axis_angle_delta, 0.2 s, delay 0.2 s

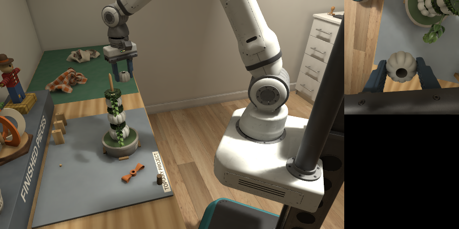R 579 23 258, 0 -1 -100, 52 86 0, 46. Base. Camera 41 760 668, 35 -76 -55, -91 -41 -2

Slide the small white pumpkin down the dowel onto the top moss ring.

position: -1.6 6.3 7.6; rotation: 0.77 0.63 -0.06 0.2; gripper: 4.2
base: 0.0 0.0 0.0
